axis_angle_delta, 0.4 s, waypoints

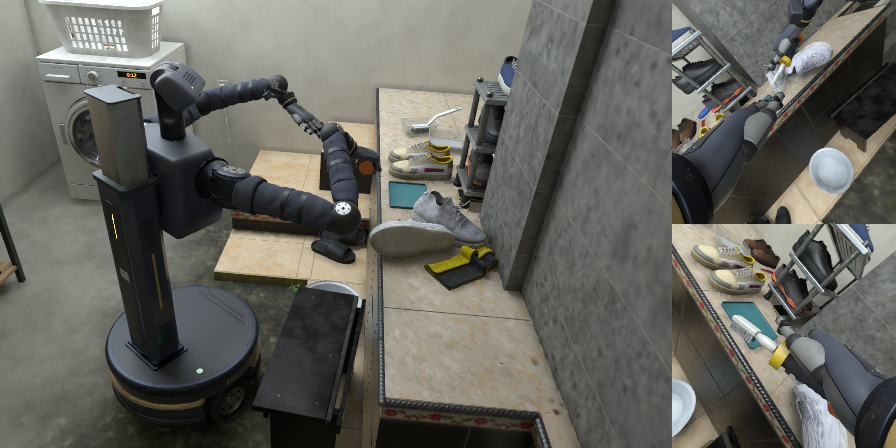R 517 -375 832, 17 -12 -98, 89 -41 21, 0, tips 65 96 78, 21 42 88, 5 38 83, -11 38 76, -29 41 67. L 538 -64 856, -10 -17 -98, -24 96 -14, 28, tips 55 -104 75, 26 -141 101, 4 -154 102, -18 -145 98, -40 -123 85. Base. Camera -721 -1209 1564, 67 52 -53, 64 -77 6

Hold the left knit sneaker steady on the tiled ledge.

right position: -0.1 0.0 0.0; rotation: -0.76 -0.12 -0.64 0.8; thumb: -0.1 -0.2 0.2; index: 0.0 -0.1 -0.6; middle: 0.0 0.0 -0.7; ring: 0.0 -0.1 -0.4; little: 0.0 0.0 -0.1
left position: 0.0 0.0 0.0; rotation: 0.80 0.16 0.58 0.1; gripper: 2.8; thumb: 0.1 0.0 0.0; index: 0.1 -0.3 -0.4; middle: 0.0 0.1 0.0; ring: 0.0 0.0 0.0; little: 0.0 0.0 0.0
base: -1.5 0.0 -2.3
